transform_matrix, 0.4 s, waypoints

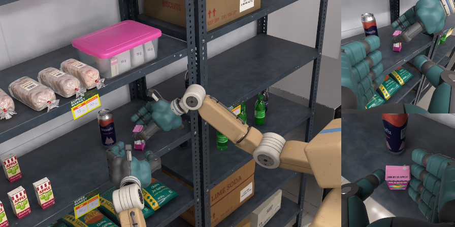R 813 101 1331, 67 44 -60, 54 -84 0, 47, tips 0 -37 180, 43 36 183, 14 36 183, -14 36 183, -43 36 183. L 648 262 1378, 72 -67 -19, -68 -73 1, 64, tips 0 46 180, 43 -44 183, 14 -44 183, -14 -44 183, -43 -44 183. Camera -362 987 2299, 64 -57 -52, -69 -72 -6
right matrix: 0.509 0.544 0.667 0.813 0.326 -0.839 0.435 0.101 0.797 -0.004 -0.604 1.331; gripper: 0.047; thumb: 0.000 -0.037 0.180; index: 0.043 0.036 0.183; middle: 0.014 0.036 0.183; ring: -0.014 0.036 0.183; little: -0.043 0.036 0.183
left matrix: 0.143 -0.678 0.721 0.648 -0.119 -0.735 -0.668 0.262 0.983 0.010 -0.186 1.378; gripper: 0.064; thumb: 0.000 0.046 0.180; index: 0.043 -0.044 0.183; middle: 0.014 -0.044 0.183; ring: -0.014 -0.044 0.183; little: -0.043 -0.044 0.183

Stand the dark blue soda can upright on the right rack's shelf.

right matrix: 0.508 0.544 0.668 0.811 0.326 -0.839 0.435 0.100 0.797 -0.004 -0.604 1.333; gripper: 0.059; thumb: 0.000 -0.044 0.181; index: 0.043 0.041 0.183; middle: 0.014 0.041 0.183; ring: -0.014 0.041 0.183; little: -0.043 0.041 0.183
left matrix: 0.141 -0.672 0.727 0.651 -0.125 -0.740 -0.661 0.261 0.982 0.002 -0.188 1.378; gripper: 0.065
